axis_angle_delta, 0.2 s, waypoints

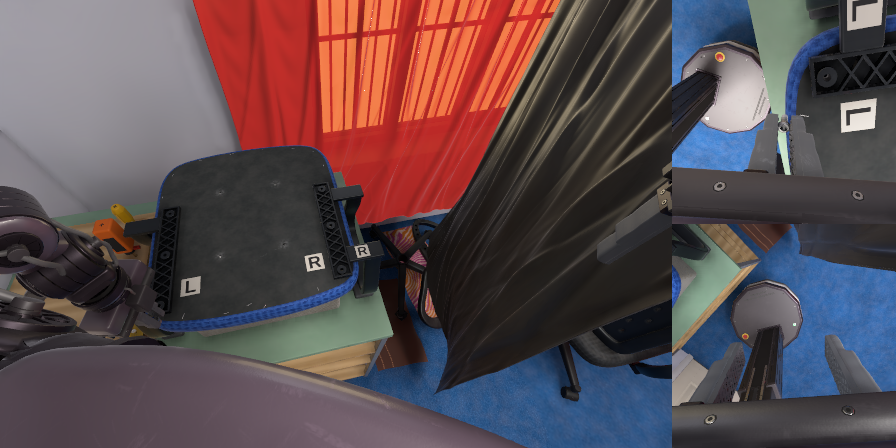R 322 -217 607, 0 0 -100, -17 -99 0, 69. L 192 386 302, 1 -5 -100, 97 26 0, 10. Base. Head 17 55. Camera 122 22 846, 55 17 -82, 29 -96 0

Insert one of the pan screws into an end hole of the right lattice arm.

right position: 0.0 0.1 0.0; rotation: -0.57 0.80 0.18 0.4
left position: 2.4 -3.1 -0.1; rotation: -0.68 -0.41 -0.61 0.2; gripper: 0.7
base: 0.0 0.0 0.0
head: -0.2 -0.3
